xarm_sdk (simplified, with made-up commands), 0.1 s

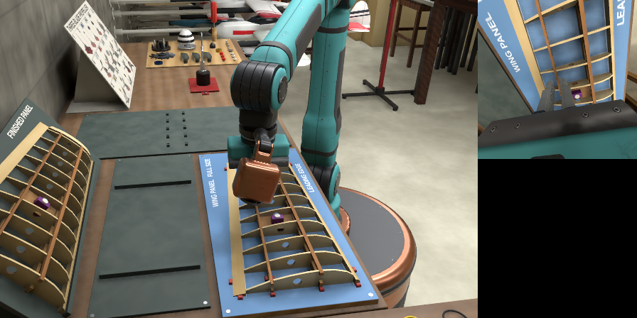R 362 444 47, 0 2 -100, -99 11 0, 13. Camera 536 1162 538, -16 -86 -49, -98 19 0
arm.set_servo_cartesian([362.0, 444.0, 46.8, 179.8, 1.0, -96.4])
arm.set_gripper_position(99)

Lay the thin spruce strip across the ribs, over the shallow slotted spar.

arm.set_servo_cartesian([357.0, 425.1, 81.9, 179.8, 1.0, -96.4])
